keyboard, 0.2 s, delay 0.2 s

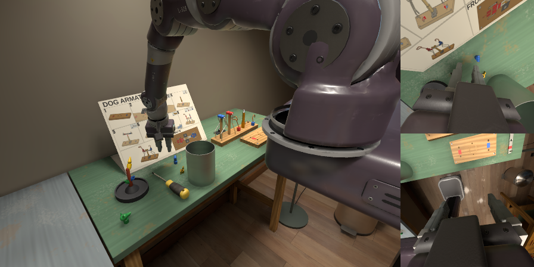R 340 116 776, 0 100 0, 74 0 67, 94. L -153 375 670, -1 96 27, 100 2 -4, 26. Base. Camera 466, -2 43 90, 100 4 0

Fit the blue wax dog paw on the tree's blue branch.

L> d9 f5 w7 i3 e2
